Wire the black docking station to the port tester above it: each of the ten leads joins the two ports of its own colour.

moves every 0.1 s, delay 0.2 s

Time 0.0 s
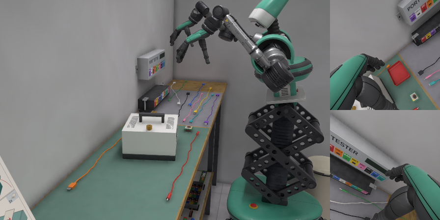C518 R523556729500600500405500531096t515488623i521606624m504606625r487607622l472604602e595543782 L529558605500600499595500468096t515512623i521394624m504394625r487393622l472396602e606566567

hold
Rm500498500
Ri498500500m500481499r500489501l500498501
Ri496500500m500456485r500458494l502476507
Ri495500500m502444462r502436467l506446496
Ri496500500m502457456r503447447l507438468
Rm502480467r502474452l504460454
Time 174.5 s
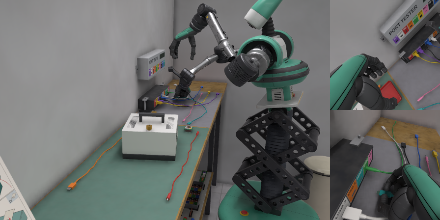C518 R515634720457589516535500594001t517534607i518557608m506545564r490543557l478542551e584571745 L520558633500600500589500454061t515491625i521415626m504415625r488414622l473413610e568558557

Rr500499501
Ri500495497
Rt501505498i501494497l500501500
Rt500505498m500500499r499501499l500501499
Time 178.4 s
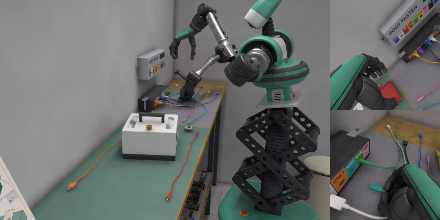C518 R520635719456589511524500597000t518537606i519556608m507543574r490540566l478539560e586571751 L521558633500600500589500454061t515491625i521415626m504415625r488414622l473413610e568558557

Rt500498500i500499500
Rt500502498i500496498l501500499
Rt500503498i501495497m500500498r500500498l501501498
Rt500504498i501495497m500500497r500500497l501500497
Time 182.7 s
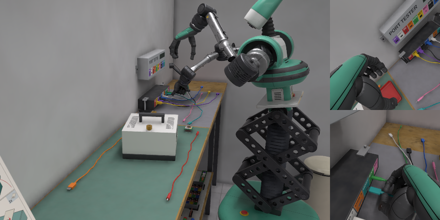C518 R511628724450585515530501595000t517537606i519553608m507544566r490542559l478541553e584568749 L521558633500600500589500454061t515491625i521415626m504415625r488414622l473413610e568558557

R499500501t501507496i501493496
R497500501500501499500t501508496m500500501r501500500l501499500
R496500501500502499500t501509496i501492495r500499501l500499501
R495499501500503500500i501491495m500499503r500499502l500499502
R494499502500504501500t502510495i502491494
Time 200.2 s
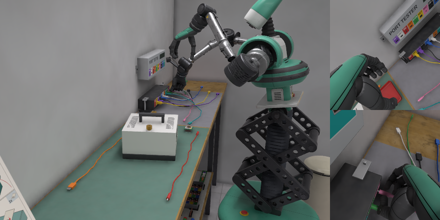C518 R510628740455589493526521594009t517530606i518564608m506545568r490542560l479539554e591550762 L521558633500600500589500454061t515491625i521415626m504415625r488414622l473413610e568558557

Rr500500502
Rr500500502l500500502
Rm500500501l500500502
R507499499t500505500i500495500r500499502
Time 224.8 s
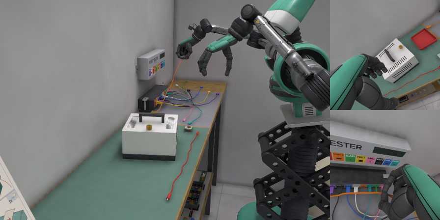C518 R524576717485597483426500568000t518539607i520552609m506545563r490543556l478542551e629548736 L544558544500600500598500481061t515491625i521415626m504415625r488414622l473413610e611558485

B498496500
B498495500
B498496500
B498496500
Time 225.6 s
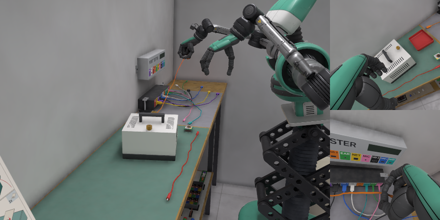C518 R527575719484597483426500568000t518539607i520552609m506545563r490543556l478542551e631548739 L546558547500600500598500481061t515491625i521415626m504415625r488414622l473413610e613558487

B499498500
B500498500
hold
B499499500
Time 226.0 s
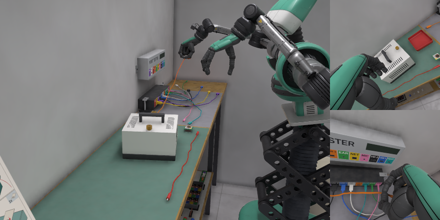C518 R527575720484597483426500568000t518539607i520552609m506545563r490543556l478542551e632548740 L547558548500600500598500481061t515491625i521415626m504415625r488414622l473413610e613558488

hold
hold
B500499500
hold
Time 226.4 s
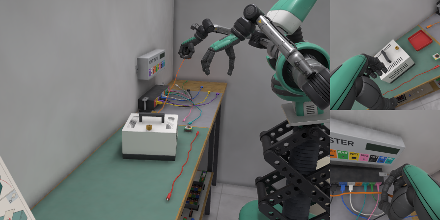C518 R528575721484597483426500568000t518539607i520552609m506545563r490543556l478542551e632548740 L547558548500600500598500481061t515491625i521415626m504415625r488414622l473413610e614558489

B499498500
B498497500
B498496500
B498495500
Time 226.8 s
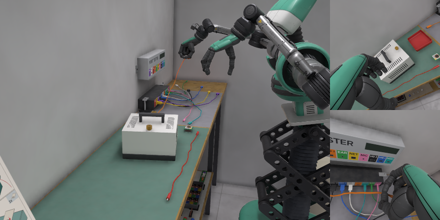C518 R528576721485597483426500568000t518539607i520552609m506545563r490543556l478542551e633548741 L547558549500600500598500481061t515491625i521415626m504415625r488414622l473413610e614558489

B498495500
B498495500
B498496499
B498496499
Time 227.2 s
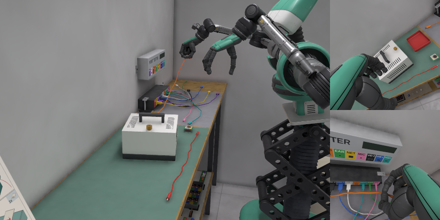C518 R529576723484597483426500568000t518539607i520552609m506545563r490543556l478542551e634548743 L549558551500600499598500481061t515491625i521415626m504415625r488414622l473413610e615558491

B498497500
B498497500
hold
B499498500
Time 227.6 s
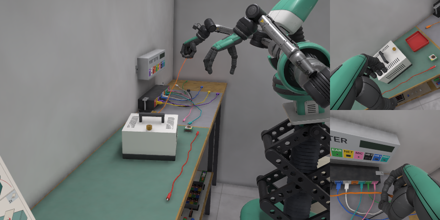C518 R531575725484597483426500568000t518539607i520552609m506545563r490543556l478542551e635548744 L550558552500600500598500480061t515491625i521415626m504415625r488414622l473413610e616558492

hold
hold
hold
hold
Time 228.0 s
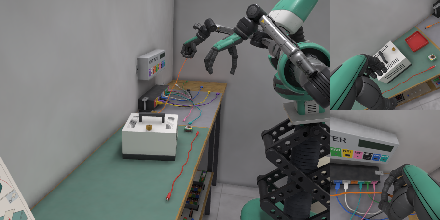C518 R531575725484597483426500568000t518539607i520552609m506545563r490543556l478542551e636548744 L550558553500600500598500480061t515491625i521415626m504415625r488414622l473413610e617558493

R506498498
R514496497
R526492495499500501500
R536489492
R542488491499499500500
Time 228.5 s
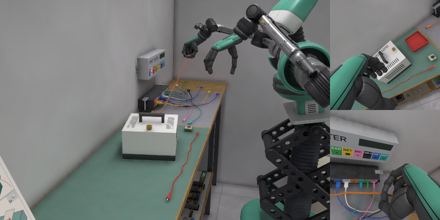C518 R535575724484597483427500568000t518539607i520552609m506545563r490543556l478542551e640549745 L550558553500600500598500480061t515491625i521415626m504415625r488414622l473413610e617558493

R543489492498499500500
R542497497498499501500
R539507505497498502500
R525521515497497502500
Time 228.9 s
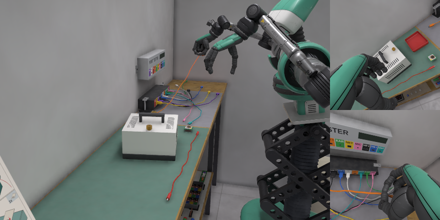C518 R552570721483597482426500567000t518539607i520552609m506545563r490543556l478542551e654553747 L550558553500600500598500480061t515491625i521415626m504415625r488414622l473413610e617558493

R511532523497497502500
R501537527497498501500
R497538528497498502500
R496538529497498502500e515508497
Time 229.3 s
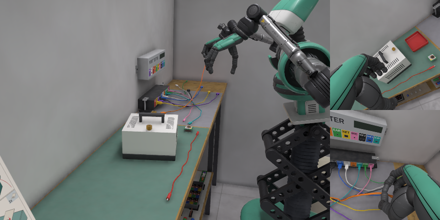C518 R560580727480595477424500565000t518539607i520552609m506545563r490543556l478542551e669559745 L550558553500600500598500480061t515491625i521415626m504415625r488414622l473413610e617558493

R497538528497498503500e512509496 Le499502500
R497537528497498503500
R497536528498498503500
R497538528498498502500
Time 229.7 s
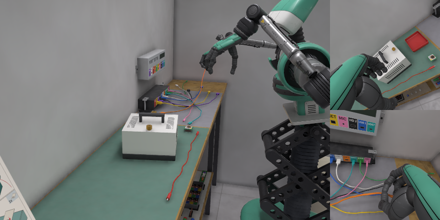C518 R559596739478594472422500562000t518539607i520552609m506545563r490543556l478542551e674562743 L550558553500600500598500480061t515491625i521415626m504415625r488414622l473413610e616559493

R497538528497498502500
R497537528497499503500
R497536527498499503500
R498534524498499502500
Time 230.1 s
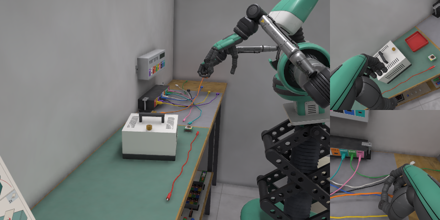C518 R557612750477592467419501559000t518539607i520552609m506545563r490543556l478542551e673562744 L550558553500600500598500480061t515491625i521415626m504415625r488414622l473413610e616559493

R498531521499499501500
R499527516
R500523511500500501500
R500518508
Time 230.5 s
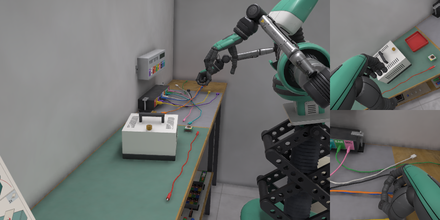C518 R557626760475590464418501558000t518539607i520552609m506545563r490543556l478542551e668562745 L550558553500600500598500480061t515491625i521415626m504415625r488414622l473413610e616559493

R500514506
hold
R501502501
hold
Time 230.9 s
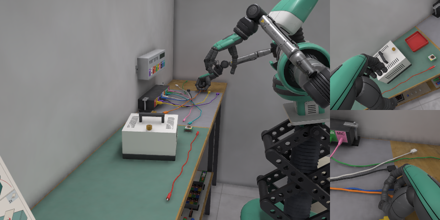C518 R556633763475590464418500558000t518539607i520552609m506545563r490543556l478542551e666562745 L550558553500600500598500481061t515491625i521415626m504415625r488414622l473413610e616559493

hold
R500500500
Rt500503497i500497496m500499502r500499502l500499501
Rt499494500i498507498m500499506r500498506l501499503
